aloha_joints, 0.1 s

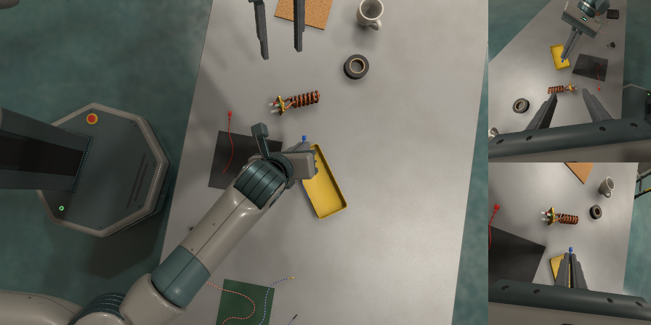R joints 82 -2 -90 64 -104 53 -44, 747 223 94, 31 47 -83, 85 25 47, 4. L joints 39 50 -6 94 86 -99 -36, 633 405 174, 29 -57 -77, -85 -52 6, 64. Torso joints 727. Camera 648 84 906, -3 8 -100, 96 28 0
[0.675, 0.868, -0.107, 1.639, 1.503, -1.726, -0.633, 0.50, 1.436, -0.033, -1.575, 1.110, -1.813, 0.919, -0.762, 0.03, 0.727]

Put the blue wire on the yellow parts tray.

[0.674, 0.868, -0.107, 1.638, 1.503, -1.726, -0.634, 0.50, 1.422, -0.075, -1.553, 0.935, -1.709, 0.924, -1.111, 0.00, 0.727]
